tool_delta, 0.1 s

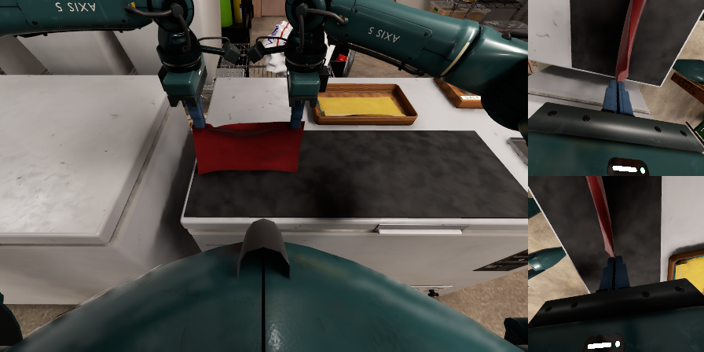R 68 311 392, 0 100 -1, 2 1 100, 2. L -139 312 393, 0 100 0, -1 0 -100, 2. Base. Head 0 52. Camera 1288, 0 79 61, 100 0 0

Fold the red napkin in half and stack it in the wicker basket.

R500502482500500500498 L500498482500500500498 E500500
